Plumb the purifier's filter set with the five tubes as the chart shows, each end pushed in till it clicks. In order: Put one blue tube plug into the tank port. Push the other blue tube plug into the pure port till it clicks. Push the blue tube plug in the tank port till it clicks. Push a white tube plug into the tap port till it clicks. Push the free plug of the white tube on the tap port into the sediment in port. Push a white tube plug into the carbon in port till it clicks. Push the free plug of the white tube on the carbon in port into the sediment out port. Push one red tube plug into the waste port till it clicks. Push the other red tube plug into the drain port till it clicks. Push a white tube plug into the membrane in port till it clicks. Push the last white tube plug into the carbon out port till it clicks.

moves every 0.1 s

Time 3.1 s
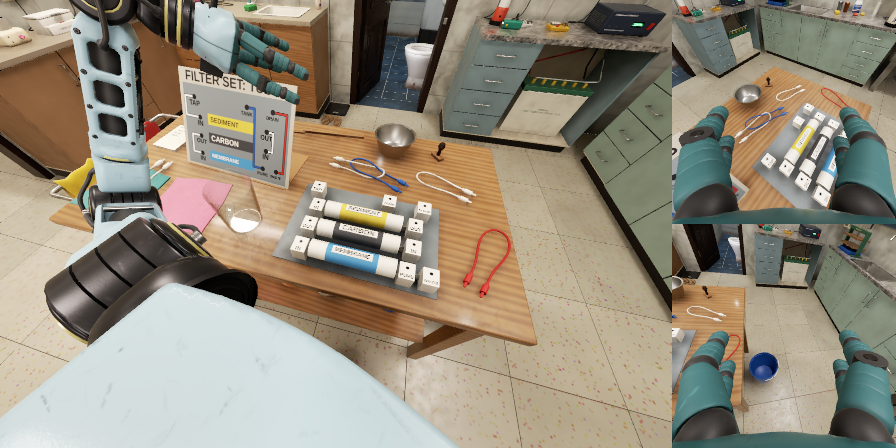C554 R629542266544546577590483460112t519434631i519566631m481566631r481434631e607579180 L478533361582548531535500406112t519566631i519434631m481434631r481566631e408572314 E536554

R500500499 L500499499
E490497
E464491
L499500499 E431483
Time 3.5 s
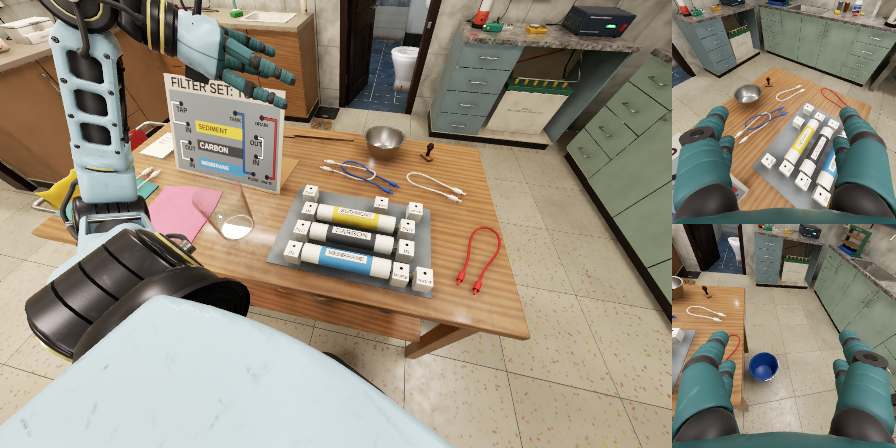C553 R627543275537546580593482467112t519434631i519566631m481566631r481434631e611580188 L468534358579548537542500409112t519566631i519434631m481434631r481566631e402572306 E532553

E402476
E389473
E396474
E422481
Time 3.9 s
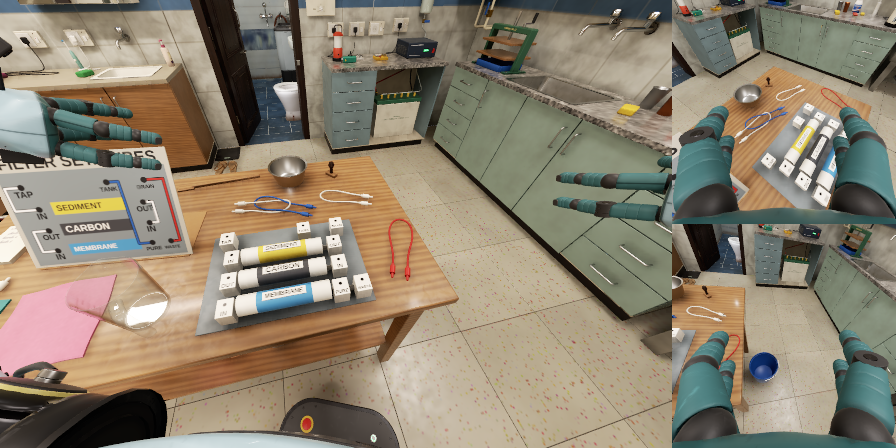C546 R596544324499546589598482510112t519434631i519566631m481566631r481434631e620581238 L417536330555548568577500437112t519566631i519434631m481434631r481566631e380574254 E506546

hold
hold
hold
hold
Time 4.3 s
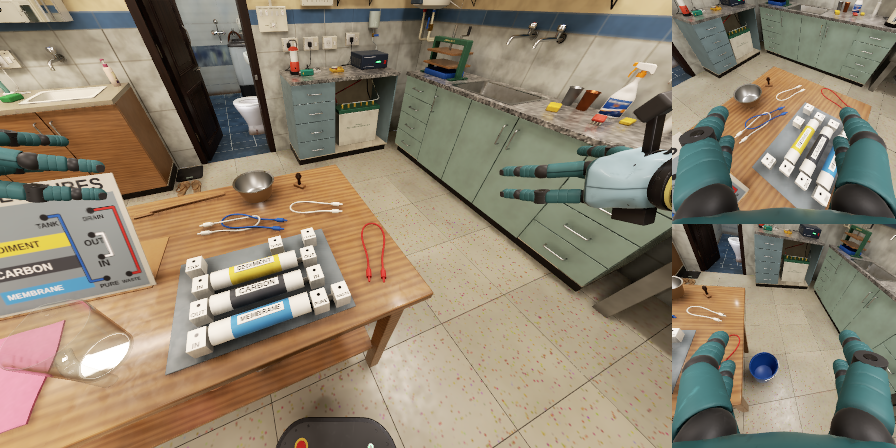C545 R586545333489546588596482521112t519434631i519566631m481566631r481434631e619582250 L407536320548548573584500445112t519566631i519434631m481434631r481566631e379575241 E500545

hold
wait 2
R486499508500497497500t500511500i500490500m500490500r500510500 L512508506502498498500t500495500i500505500m500505500r500495500
R472498518500494493500t500512500i500488500m500488500r500512500 L523517514505496496500
R459498526501490487500t500511500i500489500m500489500r500511500 L531525521506495494500t500495500i500505500m500505500r500495500
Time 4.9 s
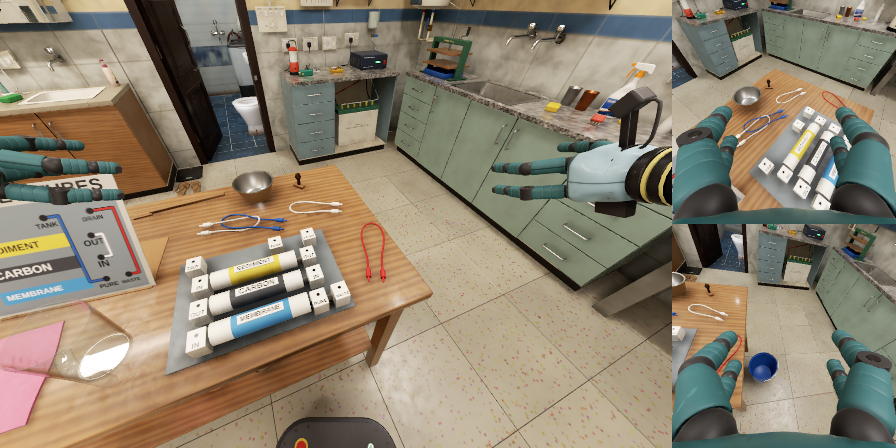C545 R580545337488547587594478525095t519445631i519556632m481556632r481444632e621578251 L412539323547545576585499448107t519561631i519438631m481438631r481562631e380577241 E500545

R455499530501487483500t500510499i500490499m500490499r500510499e516445515 L533527523507494494500t500495500i500505500m500505500r500495500
R455501532501484479500t500511500i500490500m500490500r500510500e501464534 L534529524507494493500t500495500i500505500m500505500r500495500
R453501534501480475500t500511500i500489500m500489500r500511500e484486554 L536530526507494493500t500496500i500504500m500504500r500496500
R450501536501477472500t500512500i500488500m500489500r500511500 L538532529507495493500t500496500i500504500m500504500r500496500
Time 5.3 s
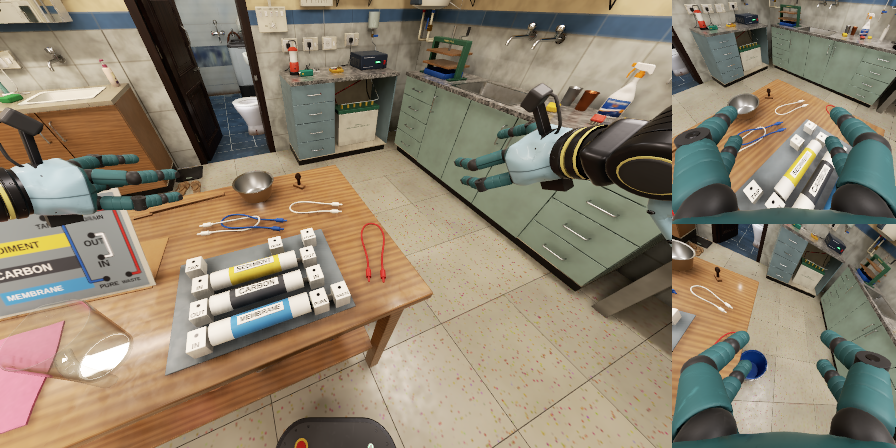C545 R565545348485550585580456540070t519458631i519545631m481545631r481455631e622565261 L423549333544536582589496454096t519556631i519444631m481444631r481556631e384586239 E500545

R449501535501475470500t500511500i500489500m500489500r500511500 L538533531507495494500t500496500i500504500m500504500r500496500
R452502533501475469500t500512500i500489500m500489500r500511500 L538533531506495494500t500496500i500504500m500504500r500496500
R456502530501475469500t500512500i500488500m500489500r500511500 L538533530505495495500t500496500i500504500m500504500r500496500
R460504527501476469500t500512500i500488500m500488500r500512500 L538532530504496496500t500496500i500504500m500504500r500496500
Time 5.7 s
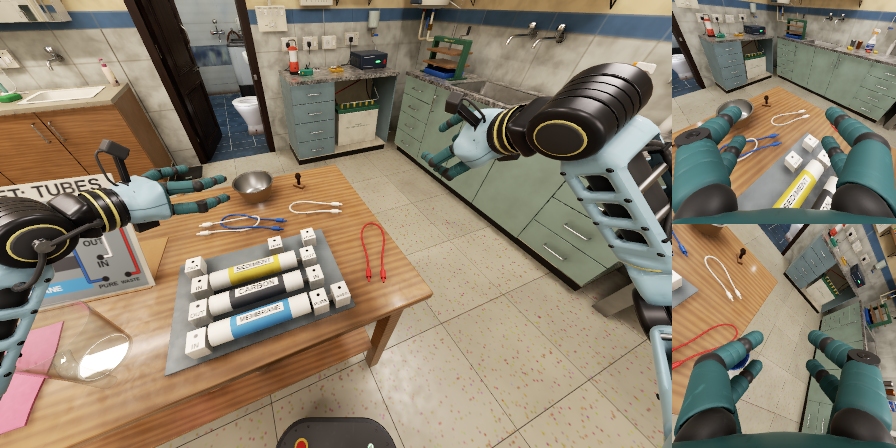C545 R549546358480556580546433558042t519473631i519531632m481532632r481468632e611564280 L435560344541529587591494459086t519551631i519448631m481448631r481552631e387590240 E500545

R463506526502476469500t500506500i500488500m500488500r500512500 L537533531504497496500t500496500i500504500m500504500r500496500
R465508525502476469500t500506500i500494500m500489500r500511500 L537533533503497497500t500496500i500504500m500504500r500496500
R468511525501475469500i500494500m500494500r500506500 L537533533t500496500i500504500m500504500r500496500e528522528
R470513524501476469500t500504499i500494499m500495499r500505499 L537532534t500495500i500504500m500504500r500496500e531522531
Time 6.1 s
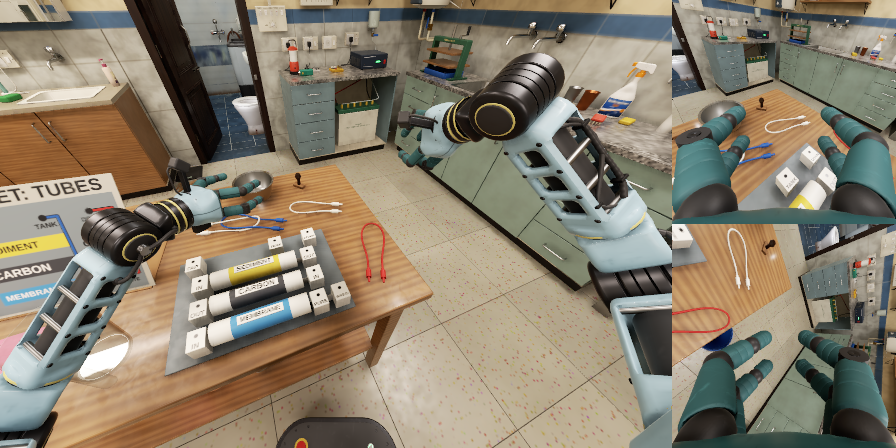C545 R538550367480562576504423564025t519480631i519522631m481521632r481479632e602560290 L447571355539525589592492462077t519545631i519453631m481453631r481547631e393595247 E500545

R473515523501476469500t500509497i500485495m500487495r500513495 L537531534499500500500t500495500i500504500m500504500r500496500e533519532
R475518522501476469500t500501500i500498500m500499500r500501500 L537531535498500501500t500495500i500505500m500505500r500496500
R477521521501476469500t500498501i500502501 L536531536497501502500t500495500i500505500r500496500
R479525520501476469500 L536531536496501504500t500495500i500505500m500505500r500495500
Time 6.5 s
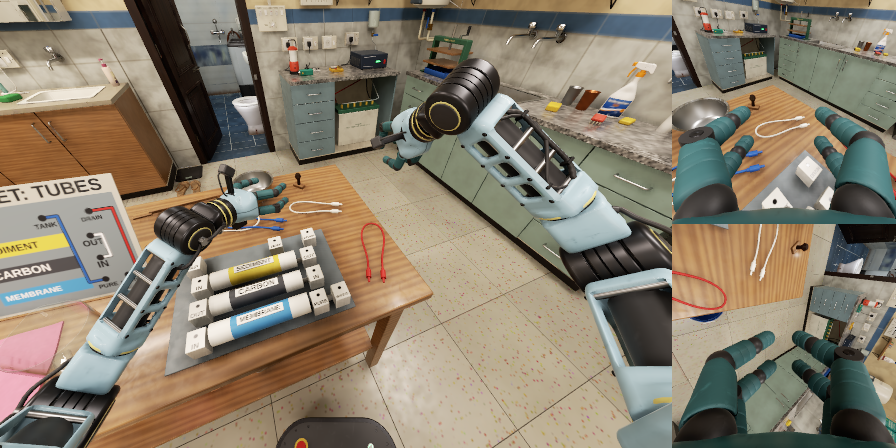C545 R529557374483568571460429558019t519482631i519517631m481518631r481483631e594557296 L458582367539528588592492462065t519539631i519458631m481457631r481543631e403601257 E500545

R480529520501476469500 L536530536495502505500t500495500i500505500m500505500r500495500
R482532520501476469500t500499500m500501500r500499500 L536529536494503506500t500495500i500505500m500505500r500495500
R483536520500476469500 L536528537493503506500t500495500i500505500m500505500r500495500
R485541519500476469500 L536528538492504507500t500495500i500505500m500505500r500495500
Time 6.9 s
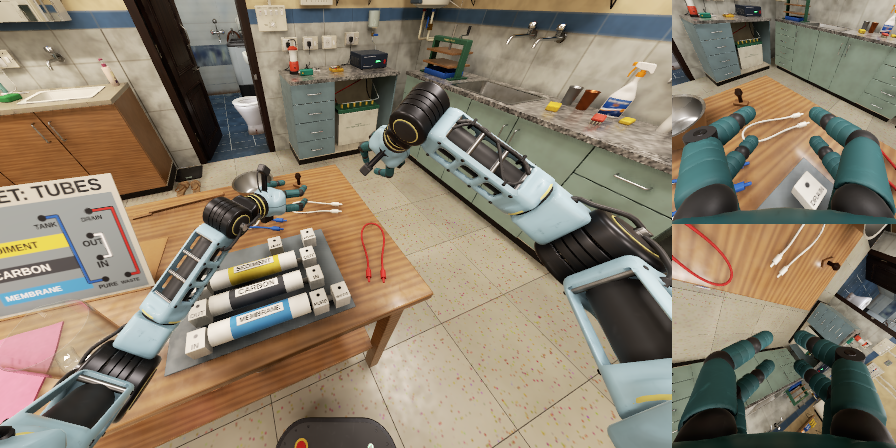C545 R524568381489573568424450542021t519481631i519519631m481519631r481481631e587555299 L470592380540536584591494459054t519533631i519463631m481463631r481537631e413601269 E500545

R486546519501476469500 L536527538491504508500t500495500i500505500m500505500r500495500
R487552520501476470500 L536526538490505509500t500495500i500505500m500505500r500495500
R488558521501476470500e476508507 L536526538490506509500t500495500i500505500m500505500r500495500
R489562521500478472500e474509506 L533523535490505509500t500495500i500505500m500505500r500495500
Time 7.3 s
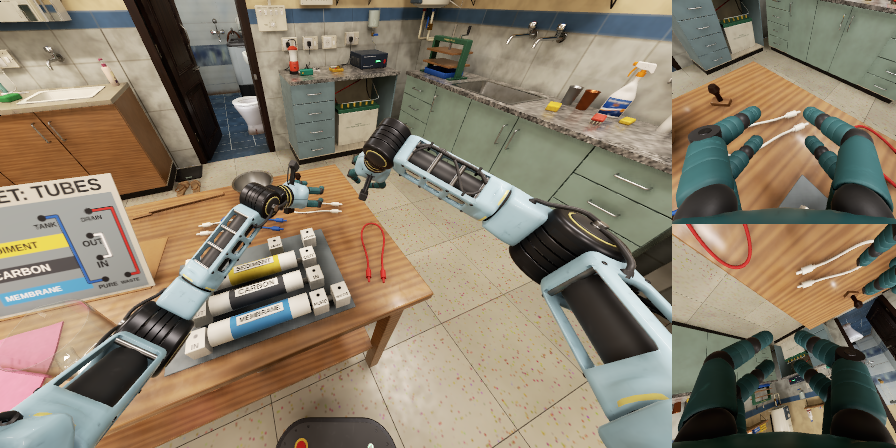C545 R519586388497575567404480518021t519481631i519519631m481519631r481481631e580557302 L481601393541549577589498454042t519527631i519469631m481468631r481532631e424595283 E500545

R490563520501481475500 L530519531491505508500t500494500i500505500m500505500r500495500
R491558517501486482500 L522513521493503506500t500494500i500505500m500505500r500495500
R493549514501491489500 L512507511496502504500t500494500i500505500m500505500r500494500
R496534509 Lt500494500i500506500m500506500r500494500
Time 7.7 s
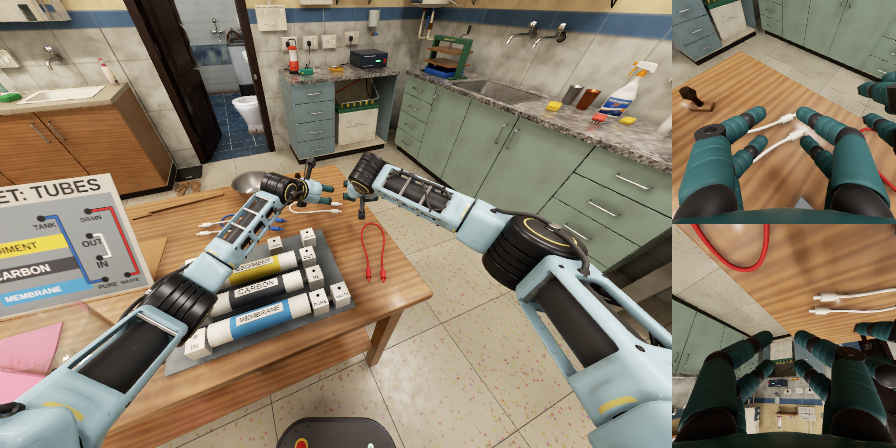C545 R517604394501574567400499503021t519481631i519519631m481519631r481481631e571561302 L488606400540557572587500451029t519519631i519474631m481474631r481526631e434586291 E500545

R498518504 Lt500494500i500506500m500506500r500494500
R499507500 Lt500494500i500506500m500506500r500494500
Lt500494500i500506500m500506500r500494500
Lt500494500i500506500m500506500r500494500
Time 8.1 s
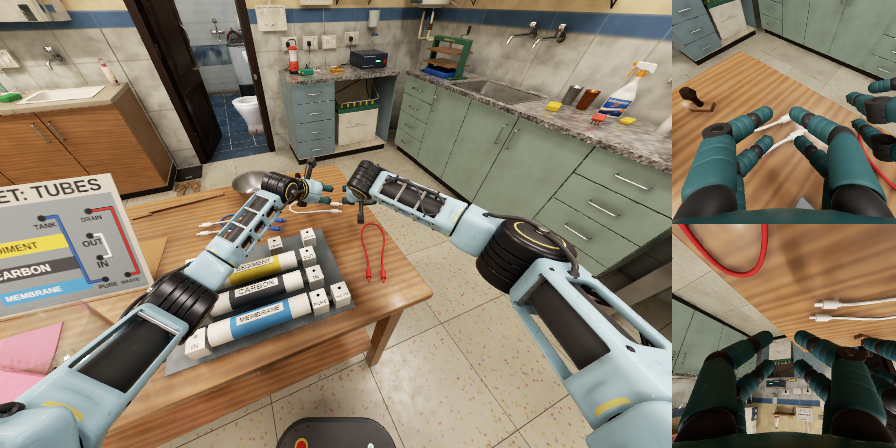C545 R516607395501574567400500502021t519481631i519519631m481519631r481481631e569563303 L488606401540557571587500451014t519512631i519481631m481481631r481519631e434586292 E500545

Lt500494500i500506500m500506500r500494500
Lt500494500i500506500m500506500r500494500
Lt500495500i500506500m500506500r500494500
Li500506500m500506500r500494500
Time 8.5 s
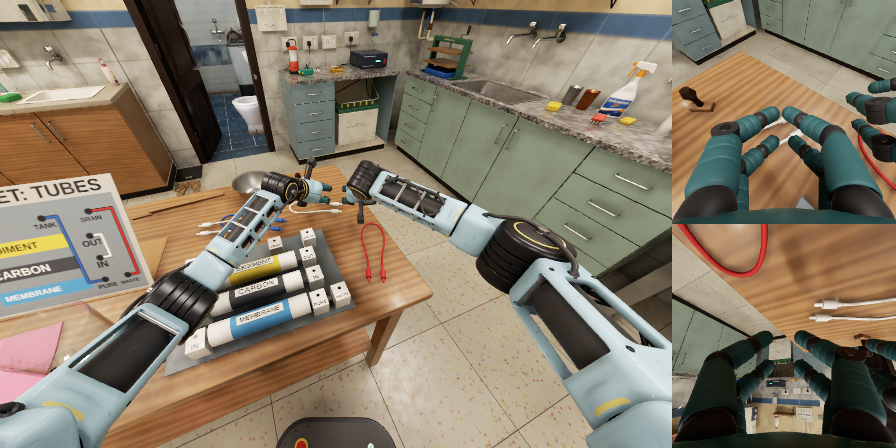C545 R516608395501574567400500502021t519481631i519519631m481519631r481481631e569563303 L488606401540557571587500451000t519505631i519488631m481488631r481512631e434586292 E500545

R500498498 L500498498i500506500m500506500r500494500
Li500506500m500506500r500494500
Lt500498499i500503499m500502499r500498499
Lt500496498i500506497m500505498r500495498
hold
Li500506497m500505498r500495498
hold
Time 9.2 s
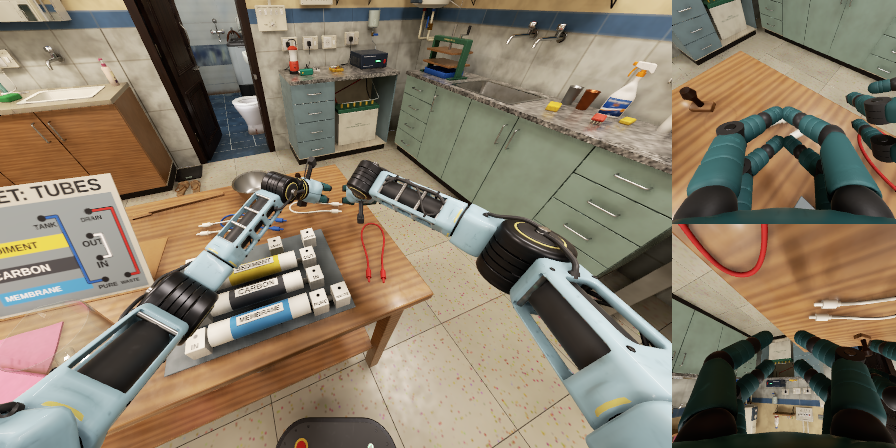C545 R516607395501574567400500502021t519481631i519519631m481519631r481481631e569563303 L488606400540557571587500451000t519504631i519492631m481493631r481506631e434586292 E500545

Le493492504
L501499499e484482508
Lm500504498r500496498e478474511
Lt500497498i500505498e478469512
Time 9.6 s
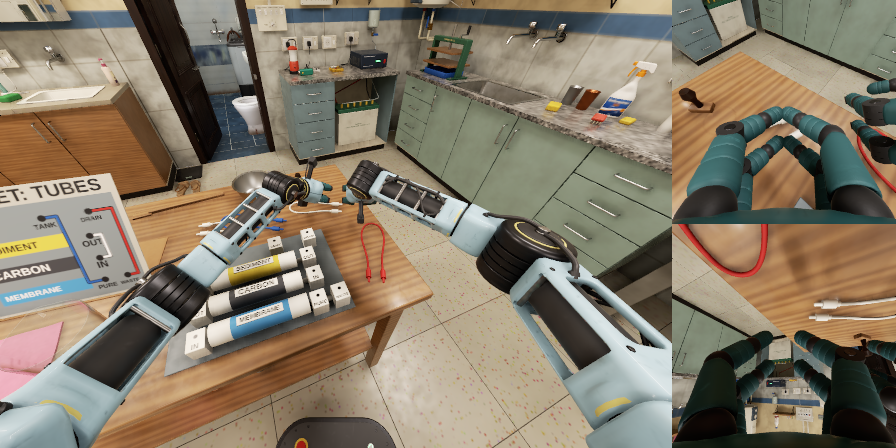C545 R516607395501574567400500502021t519481631i519519631m481519631r481481631e569563303 L489606401540557572587501451000t519504631i519492631m481494631r481506631e430582294 E500545

Le480467511
L498499498e484465511
Lt500498499e488464510
Le492464509
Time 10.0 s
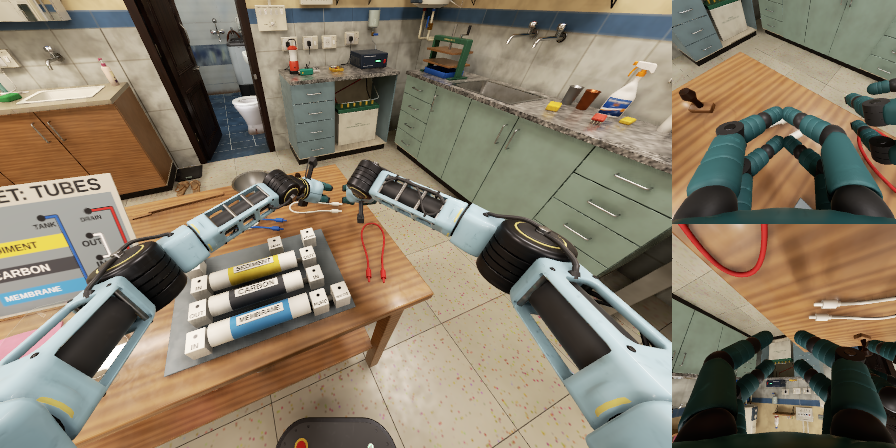C545 R516607395501574567400500502021t519481631i519519631m481519631r481481631e569563303 L489606400540557572587500451000t519505631i519492631m481494631r481506631e424571297 E500545

Le496462509
Le500461508
Li500504498e504460507
Le508465507
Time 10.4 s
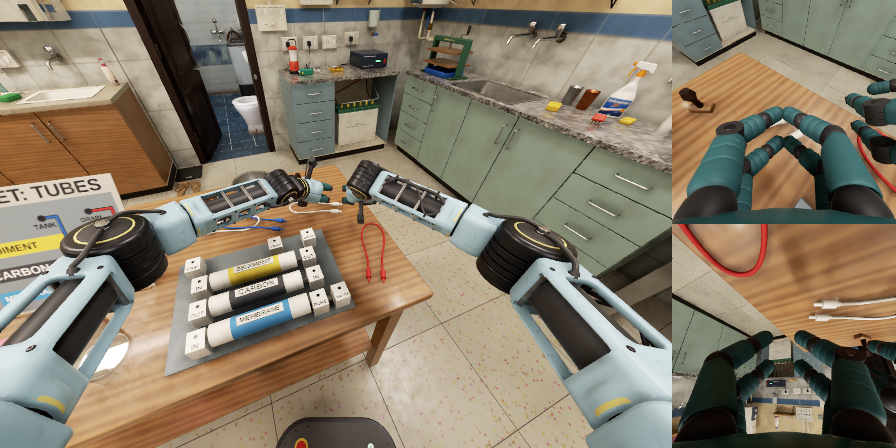C545 R516607395501574567400500502021t519481631i519519631m481519631r481481631e569563303 L489606401540557572587500451000t519505631i519492631m481494631r481506631e423558300 E500545

L499500498e508473504
Lm500503498
Lr500497498
hold
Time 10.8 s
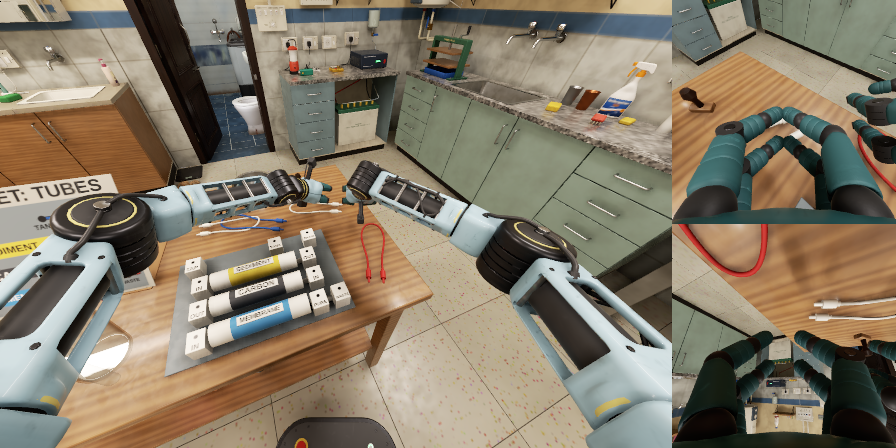C545 R516608395501574567400500502021t519481631i519519631m481519631r481481631e569563303 L488606401540557572587500451000t519505631i519492631m481493630r481506630e424552301 E500545

hold
Lt500498499
hold
B500503507
B500510521
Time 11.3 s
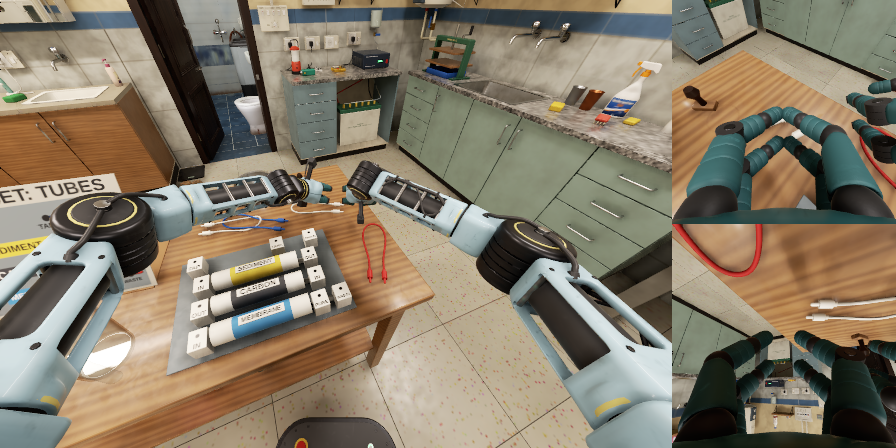C545 R516608395501574567400499502021t519481631i519519631m481519631r481481631e569563302 L488606401540558571587500451000t519505631i519492631m481493630r481507630e424551301 E500545

B499518538
B499524553
B499528562
B498530566
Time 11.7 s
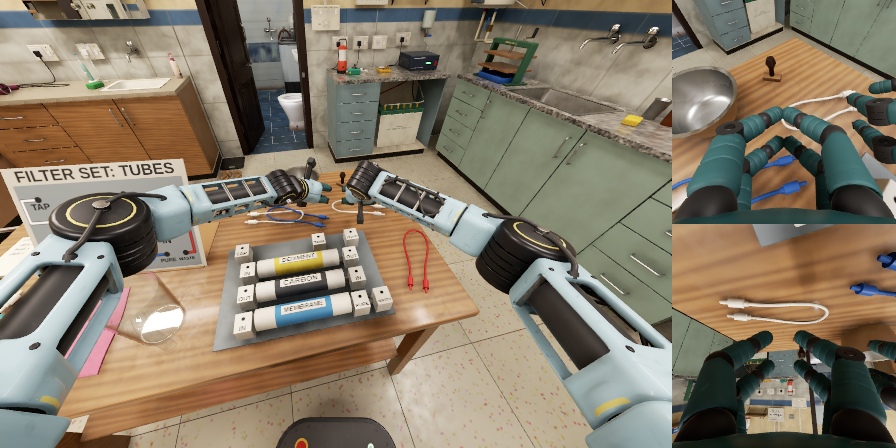C545 R516608394501574567400500502021t519481631i519519631m481519631r481481631e573563301 L488607400540557571587500451000t519505631i519492631m481493630r481507630e428551302 E500545

Lt500498499 B498529564
B498526557
Li500503498 B499521546
B500514530
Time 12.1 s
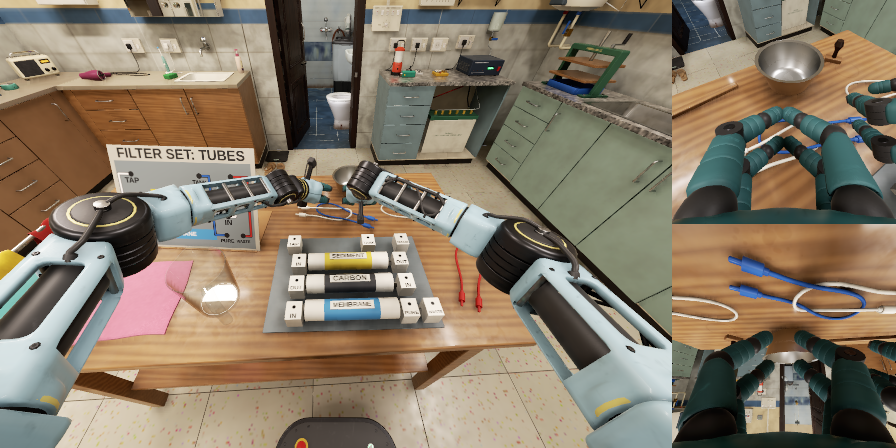C545 R517607395502574567400500502021t519481631i519519631m481519631r481481631e572563302 L489606401540557571587500451000t519505631i519492631m481493630r481506630e427551302 E500545

B500506513
hold
hold
hold
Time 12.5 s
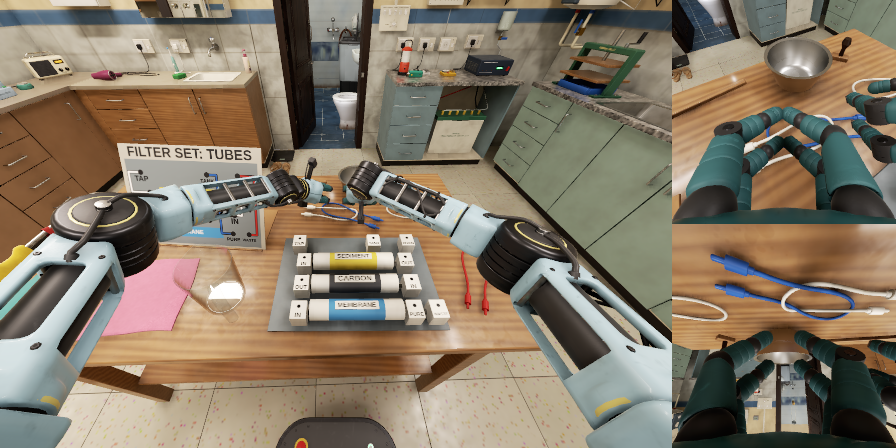C545 R516608395501574567400499502021t519481631i519519631m481519631r481481631e569563303 L488606401540557571587500451000t519505631i519492630m481493630r481506630e424551301 E500545

hold
hold
hold
hold
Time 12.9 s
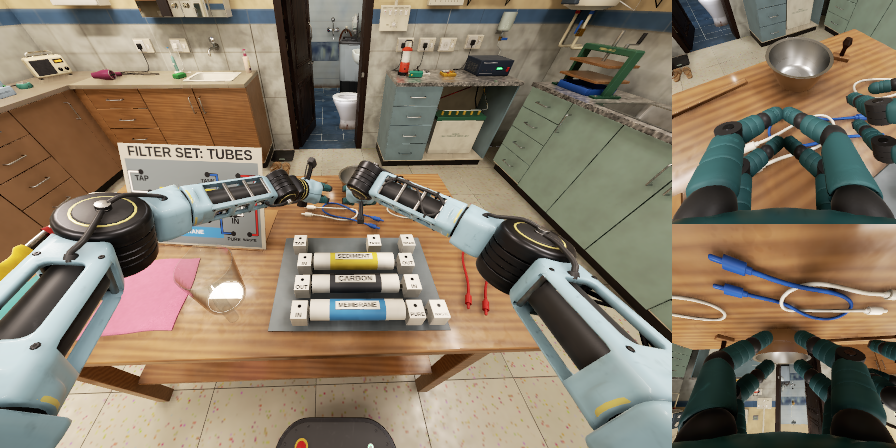C545 R516608395501574567400500502021t519481631i519519631m481519631r481481631e570563303 L488606401540557571587500451000t519505631i519492630m481493630r481506630e424551301 E500545

R501510503 L501510502
R501520508500501500500 L501522506500499500500
R501530512 L502532509
R502533513500502500500 L502535510
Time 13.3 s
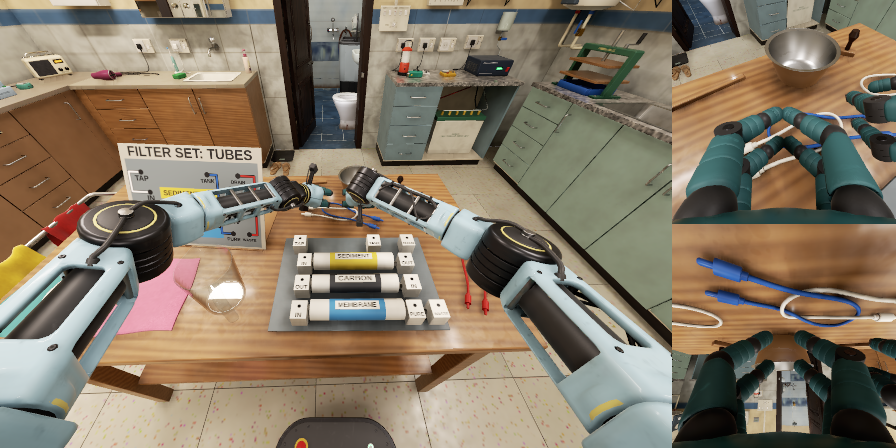C545 R516614398502574567400500503021t519481631i519519631m481519631r481481631e566565302 L488614403540558571587500451000t519505631i519492630m481493630r481506630e428555301 E500545

R502533511 L502532508
R502531509 L501527505501499500500
R501525506 L501521502
R501519503 L501516500
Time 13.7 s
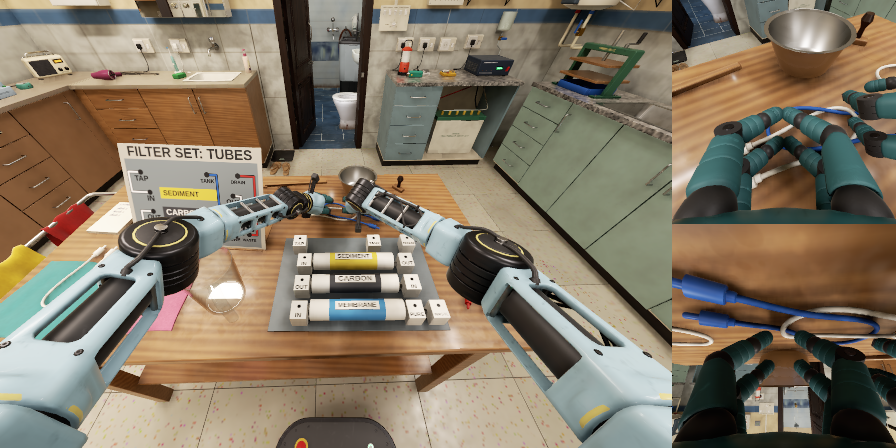C545 R517624401502574567400500504021t519481631i519519631m481519631r481481631e559569302 L489623406540557572588500452000t519505631i519492630m481493630r481506630e435563301 E500545

R500515501 L501510499
R501512500
R500507499
hold
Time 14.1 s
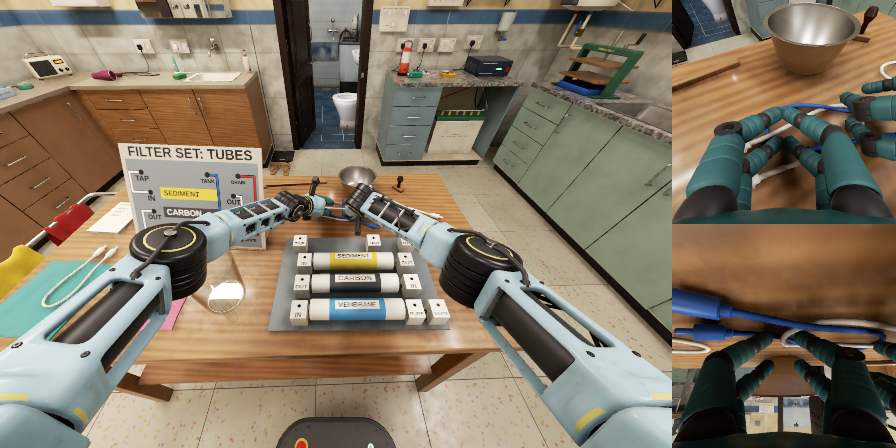C545 R517627402503574567400500504021t518481631i519518631m481519631r481481631e555570302 L489625406539557572588500452000t519505631i519492630m481493630r481506630e437566301 E500545

L500500498
Ri500501500
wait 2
Rt501500501
R501503499t501504500i500496500m500495500r500505500 L500500498
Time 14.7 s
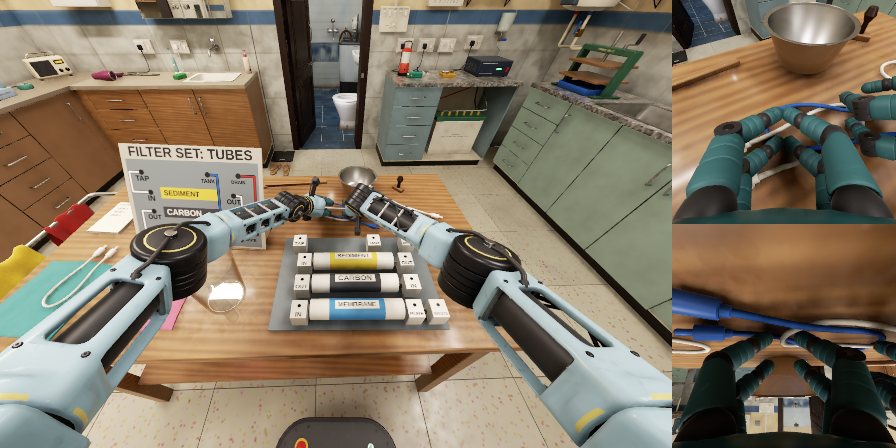C545 R517627402503574567400500504021t518481631i519518631m481519631r481481631e555570302 L489625406539557572588500452000t519505631i519492630m481493630r481506630e437566302 E500545

R501501499 L500501497
Rt501500500m500495500r500505500 L499502497
R500500499i500495500m500495500r500505500 L500503497
Ri500496500m500495500r500505500 L500503497i500504499
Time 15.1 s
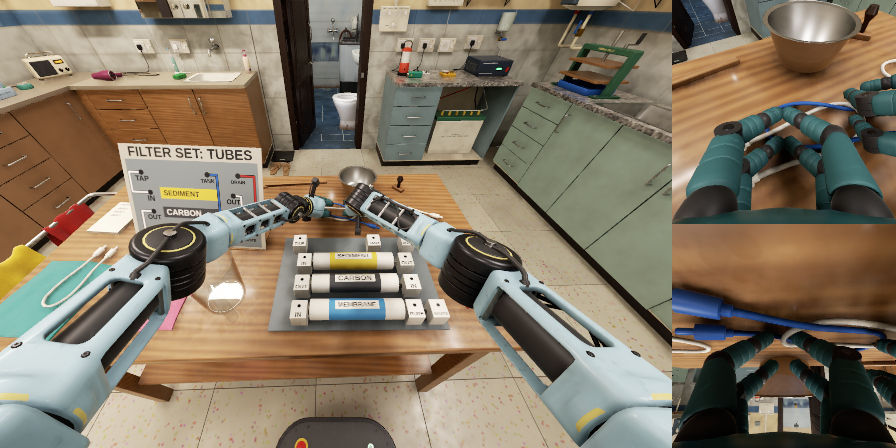C545 R517627402503574567400500504017t518482631i519514631m481513631r481487631e555570302 L489625406539557572588500452000t519505631i519492630m481493630r481506630e437566301 E500545

Ri500496500m500495500r500505500 L500503497
Ri500496500m500495500r500505500 Lt500492497i500511496m500510496r500490496
Ri500495500m500495500r500505500 L500502498t500482490i500525485m500524486r500476486
Ri500495500m500495500r500505500 Lt500474482i500536472m500535473r500465473
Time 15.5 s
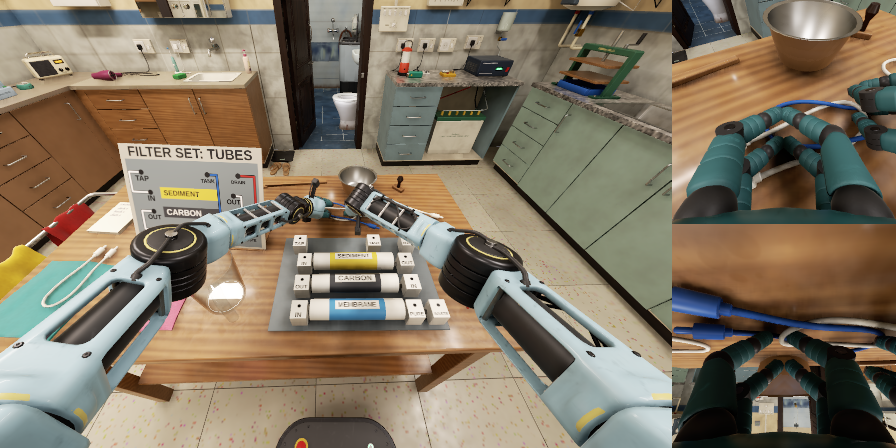C545 R517627402503574567400500504013t518481631i519510631m481508631r481492631e555570302 L489626406539557572588500452000t519503630i519493630m481494630r481505630e437566301 E500545

Ri500495500m500495500r500505500 Lt500474482i500537471m500536472r500465472
Ri500495500m500494500r500506500 Lt500475483r500466473
Ri500495500m500493499r500507499
Ri500494500 L501502497t500475483i500538471
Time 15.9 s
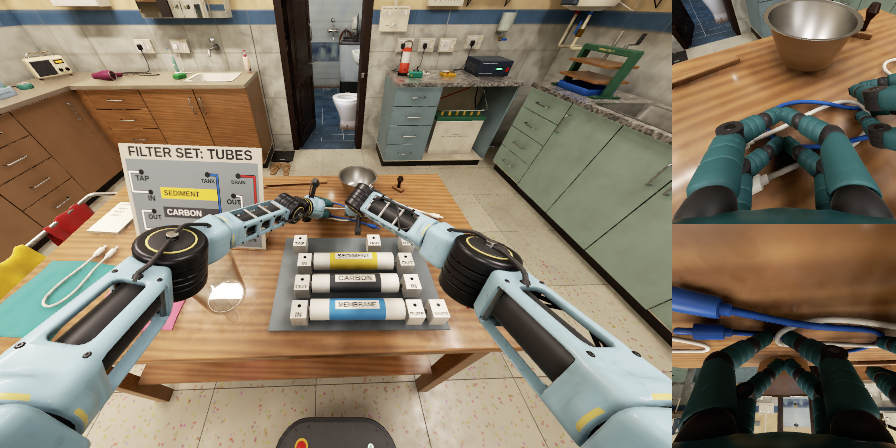C545 R517627402503574567400500504008t518481631i519505631m481506633r481494633e555570302 L489626406539557572588500452000t519502629i519493630m481495630r481504629e438567301 E500545

Rt500503499i500495498m500491496r500509496
Rt500513496i500483490m500478488r500522488
Rt500505500i500497500m500494498r500506498
Rt500507498i500489495m500484492r500516492
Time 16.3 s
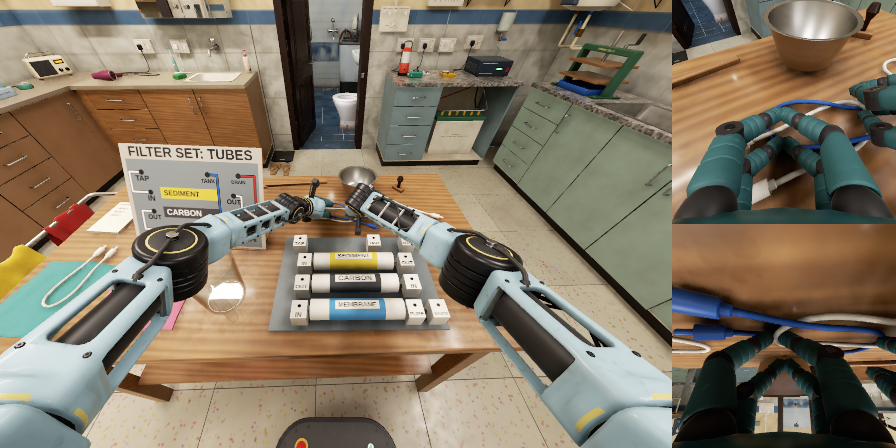C545 R517627402503574567400500504004t518482631i519502631m481506633r481494633e555570302 L489626406539557572588500452000t519502629i519493630m481495630r481504629e438567301 E500545

Rt500517492i500474483m500469480r500531480
Rt501527485i500463468m500458465r500542465
Rt501528485i500463467m500458464r500542464
Ri500463469
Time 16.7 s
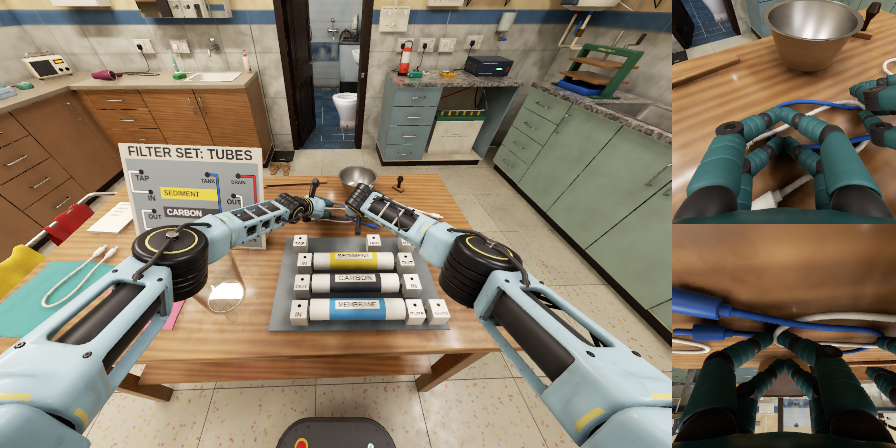C545 R517627402503574567400500504003t518482631i519500631m481505633r481495633e555570302 L489626406539557572588500452000t519502629i519493630m481495630r481504629e438567301 E500545

Rm500458465r500542465
hold
R500499499
R500489497501500498500 L501503497
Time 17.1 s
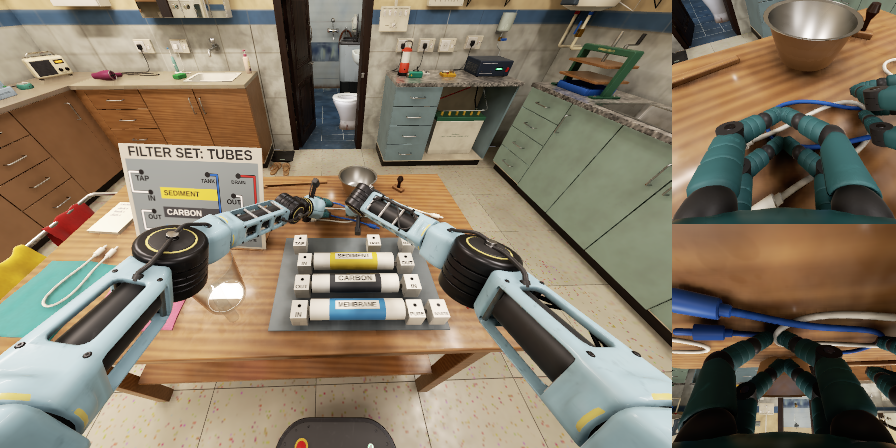C545 R517627402503574567400500504002t518482631i519500631m481505633r481495633e555570302 L489626406539557572588500452000t519502629i519493630m481495630r481504629e438567301 E500545

R498477494502499496500
R497466492503499494500
R498462491503499493500
R503463490503501491500
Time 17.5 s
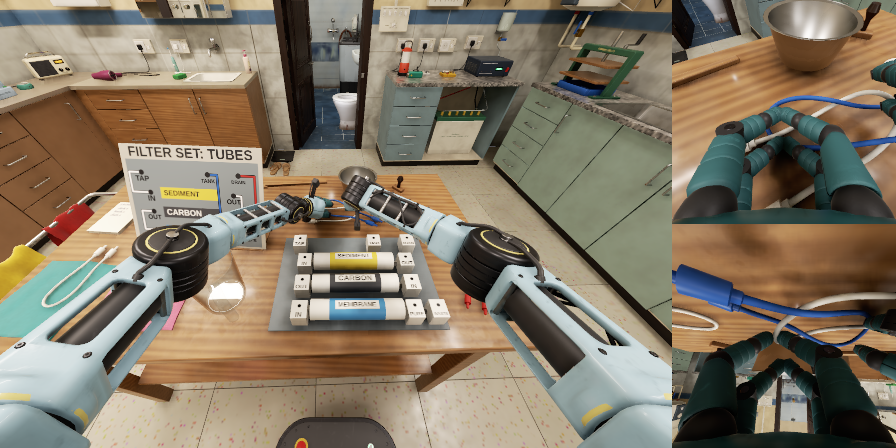C545 R516617400507572569400506503003t518482631i519500631m481505633r481495633e560568303 L489626406539557572588500452000t519502629i519493630m481495630r481504629e438567301 E500545

R511465489503503489500e513483504
R521473488503505487500
R529481489503507486500
R535489489502509486500
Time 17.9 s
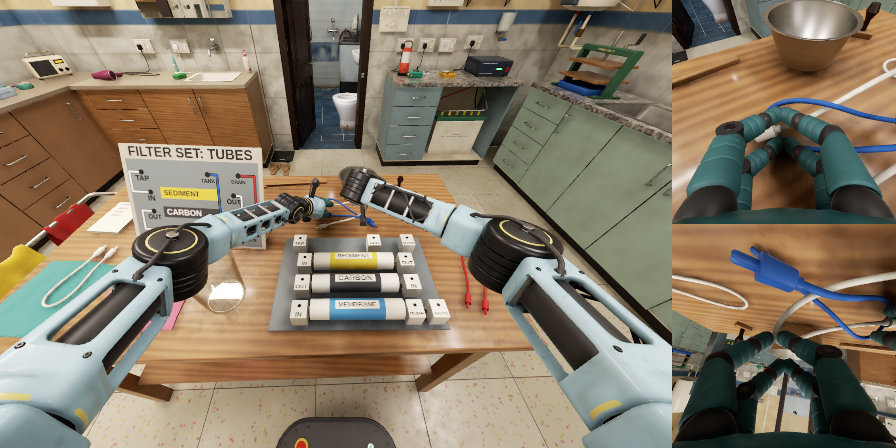C545 R523608396521567571403520509003t518482631i519500631m481505633r481495633e566563304 L489626406539557572588500452000t519502629i519493630m481495630r481504629e438567301 E500545

R538495489501509487500
R540499489500509489500
R540503489498508492500
R539506488494506496500
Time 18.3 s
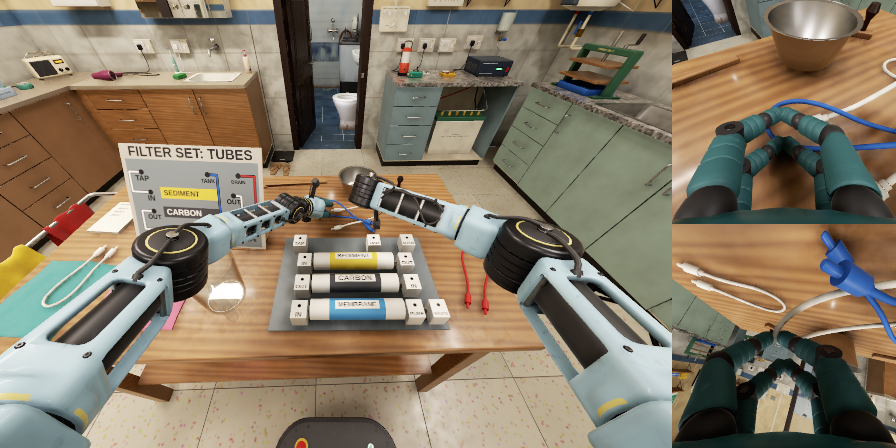C545 R536608393535564569407531518003t518482631i519500631m481505633r481495633e571562303 L489626406539557572588500452000t519502629i519493630m481495630r481504629e438567301 E500545

R538509488491504500500
R538511487488502505500
R538514486486501508500
R537515486485500510500
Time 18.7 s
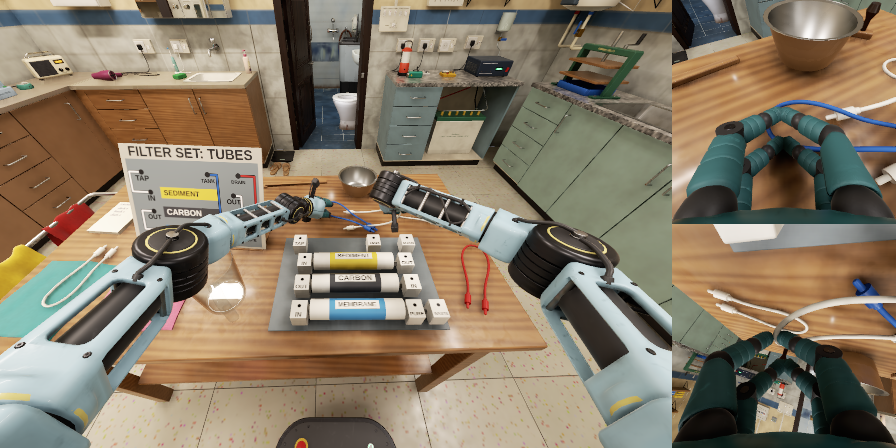C545 R548612389533574558406529516003t518482631i519500631m481505633r481495633e581563301 L489626406539557572588500452000t519502629i519493630m481495630r481504629e437567301 E500545

R536515486484500511500e527498489
R534514487485499511500
R531513488486499511500
R522509491490500508500
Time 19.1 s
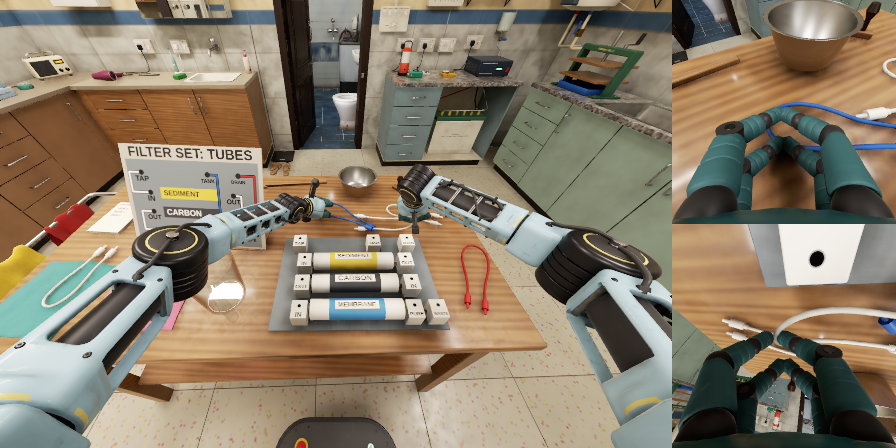C545 R559617385523586545403520512003t518482631i519500631m481505633r481495633e590563297 L489626406539557572588501452000t519502629i519493630m481495630r481504629e437567301 E500545

hold
hold
hold
hold
hold
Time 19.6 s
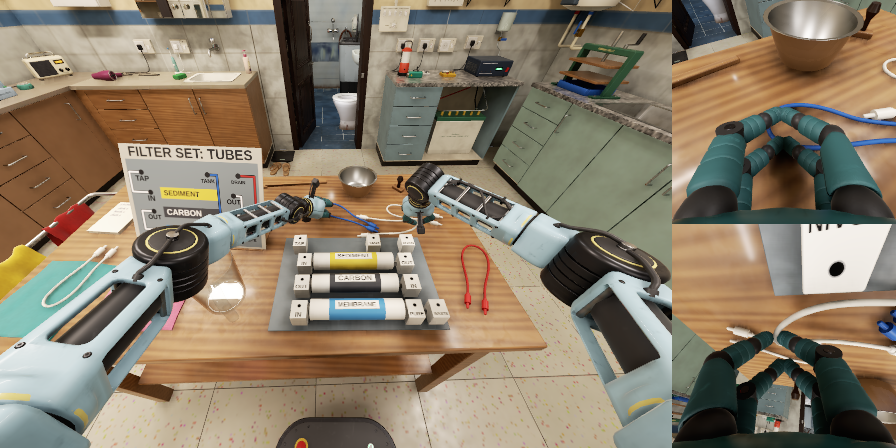C545 R561618384521588542402518511002t518482631i519500631m481505633r481495633e591563296 L489626406539557572588501452000t519502629i519493630m481495630r481504629e437567301 E500545

hold
R500501500
hold
hold
